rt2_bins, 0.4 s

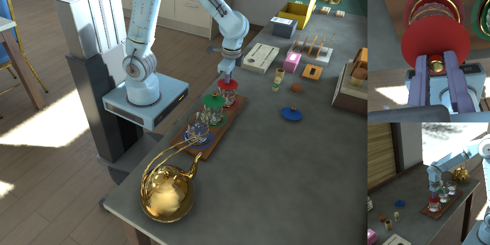R 437 72 130, 4 0 -100, 7 -100 0, 16. Camera 721 -728 660, -38 63 -68, 85 52 1

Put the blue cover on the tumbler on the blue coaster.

0 129 128 131 128 128 128 148
